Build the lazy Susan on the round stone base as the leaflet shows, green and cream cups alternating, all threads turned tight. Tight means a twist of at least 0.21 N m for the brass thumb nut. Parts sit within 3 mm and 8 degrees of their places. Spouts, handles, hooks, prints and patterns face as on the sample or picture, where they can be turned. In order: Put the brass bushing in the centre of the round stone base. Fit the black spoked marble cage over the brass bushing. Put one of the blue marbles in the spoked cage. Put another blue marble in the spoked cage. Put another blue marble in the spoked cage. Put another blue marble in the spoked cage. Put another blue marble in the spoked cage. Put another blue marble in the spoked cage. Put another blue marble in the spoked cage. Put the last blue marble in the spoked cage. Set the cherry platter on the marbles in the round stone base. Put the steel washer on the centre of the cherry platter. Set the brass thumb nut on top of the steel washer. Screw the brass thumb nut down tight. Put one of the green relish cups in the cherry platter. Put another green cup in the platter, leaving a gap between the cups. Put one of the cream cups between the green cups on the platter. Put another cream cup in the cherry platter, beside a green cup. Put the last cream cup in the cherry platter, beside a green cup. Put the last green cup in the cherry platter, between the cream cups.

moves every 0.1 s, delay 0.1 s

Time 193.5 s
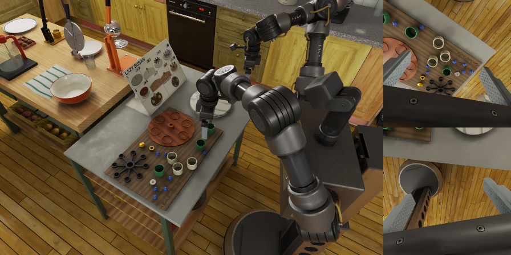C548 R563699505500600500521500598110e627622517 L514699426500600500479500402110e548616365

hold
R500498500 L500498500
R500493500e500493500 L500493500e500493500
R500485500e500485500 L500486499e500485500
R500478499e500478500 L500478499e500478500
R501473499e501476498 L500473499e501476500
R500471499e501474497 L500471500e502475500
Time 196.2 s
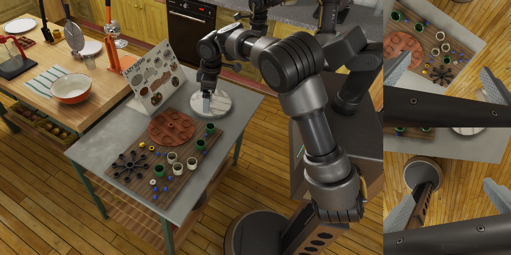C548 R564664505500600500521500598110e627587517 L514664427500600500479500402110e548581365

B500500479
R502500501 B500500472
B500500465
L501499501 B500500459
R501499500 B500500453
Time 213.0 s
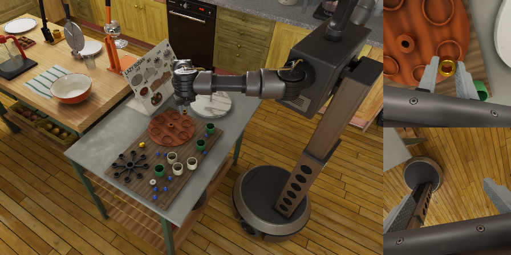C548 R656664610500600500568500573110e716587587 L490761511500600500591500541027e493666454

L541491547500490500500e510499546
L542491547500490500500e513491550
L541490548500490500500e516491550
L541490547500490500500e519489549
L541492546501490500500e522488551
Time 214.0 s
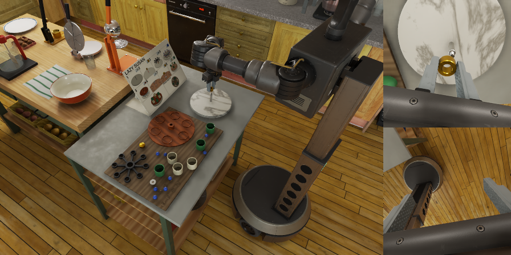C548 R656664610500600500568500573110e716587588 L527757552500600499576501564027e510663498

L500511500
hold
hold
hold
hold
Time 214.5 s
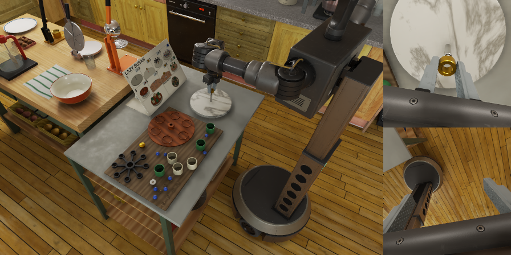C548 R656664610500600500568500573110e716587588 L528761552500600500576500565027e512666500

L500500501
L500502501
L500503501
L499504500
L499505500
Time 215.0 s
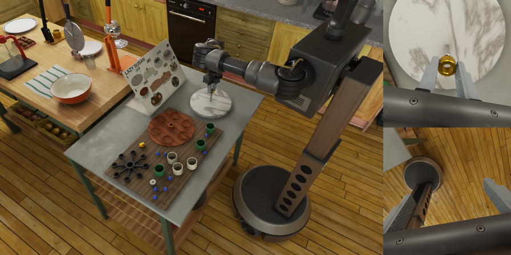C548 R656664610500600500568500573110e716587588 L528761553500600500576500565027e512666501

L500505500
L501505500
L500505500
L500506499
L500505499
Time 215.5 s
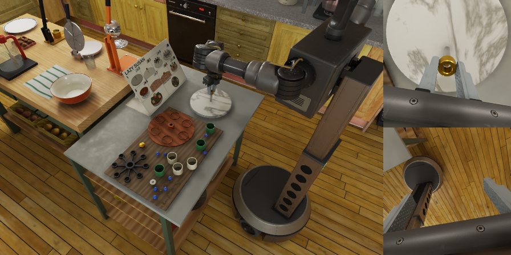C548 R656664610500600500568500573110e716587588 L527764553500600500576500565027e512668501

L500505500
L500505500
L500505500
L501505500
hold
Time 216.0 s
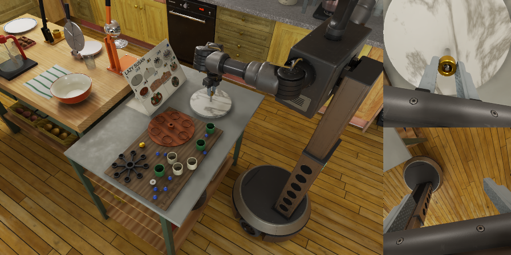C548 R656664610500600500568500573110e716587588 L527767553500600500576500565027e513670501

L500502500
hold
L500500500
hold
L500501500
L500507500
L500515500
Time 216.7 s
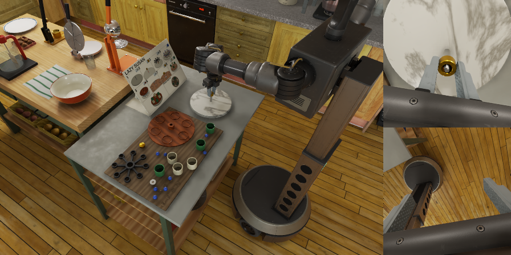C548 R656664610500600500568500573110e716587588 L527768553500600500576500565027e513671501

L500523500
L500526500
L500523500
L500516500500500500512
L500508500
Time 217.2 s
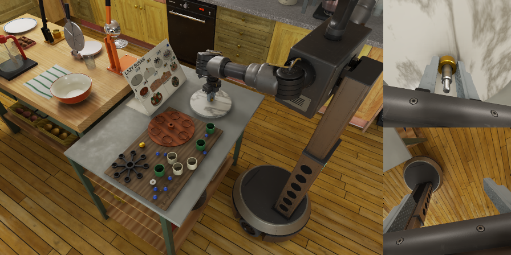C548 R656664610500600500568500573110e716587588 L527778553500600500576500565027e515677502

L500503500
hold
hold
hold
L500491500
L500481500
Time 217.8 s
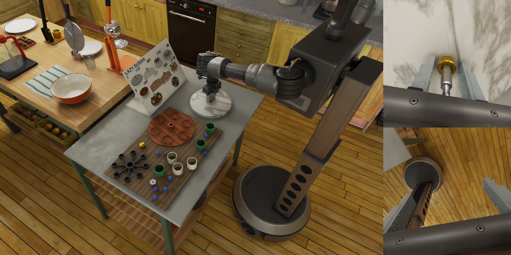C548 R656664610500600500568500573110e716587588 L528780553500600500576500565039e516679503

L500465500
L500455499500500500485
L496451495
L492456490500499500500
L482469477500497500500
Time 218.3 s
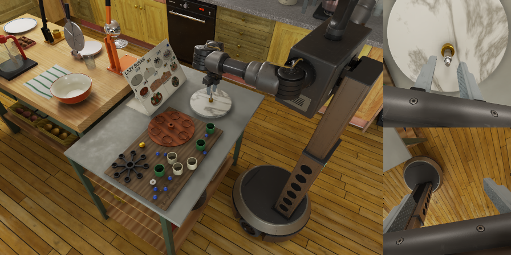C548 R656664610500600500568500573110e716587588 L527761552500600500576500565027e512668500

L473482465501494500500e475482464
L465494456501491501500e473492454
L462499452502490501500e474495449
L462503452501490501500e478502447
L462504452501490502500e482500449
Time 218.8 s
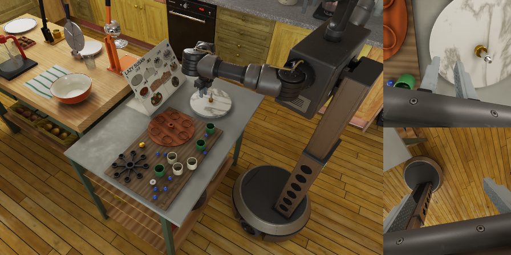C548 R656664610500600500568500573110e716588587 L512755534498600502568500574024e500661482

L463506452501490502500
L462503453501490502500
L462505451501490501500
L461504451501490502500
L462504452501490502500
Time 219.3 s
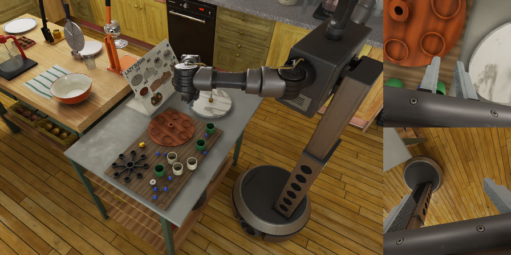C548 R656664610500600500568500573110e716587588 L493757511495600504554500584024e493662457

L462504452501490502500
L462504452501490502500
L462504452501491502500e502498460
L462504452500490502500
L462503452501490502500
